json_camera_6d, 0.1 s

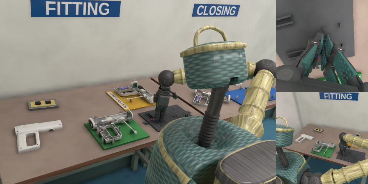R 116 136 1488, -12 89 45, 5 45 -89, 8. Camera 791, 12 -89 -44
{"arm": {"position": [0.116, 0.136, 1.488], "rotation": [0.991, 0.090, 0.098, 0.047, 0.455, -0.889], "gripper": 0.008}}

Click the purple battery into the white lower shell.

{"arm": {"position": [0.116, 0.138, 1.489], "rotation": [0.991, 0.089, 0.099, 0.048, 0.452, -0.891], "gripper": 0.009}}
